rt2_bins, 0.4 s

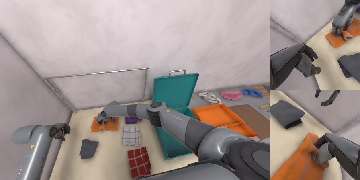R 513 184 24, 0 2 -100, 7 100 2, 9, tips 18 39 122, 25 64 124, 6 63 124, -14 59 121. L 406 393 141, -20 0 -98, -98 -1 20, 30, tips 17 -24 123, 26 -70 125, 6 -70 124, -15 -70 121. Base. Head -10 45. Camera 129 -14 757, 70 -12 -71, -17 -98 0

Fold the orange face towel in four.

0 128 129 150 131 128 129 254 128 128 128 128 128 128 128 128 128 128 128 128 128 128 128 128 128 128 176 128 128 128 128 128 128 128 128 128 128 128 128 128 128 128 128 128
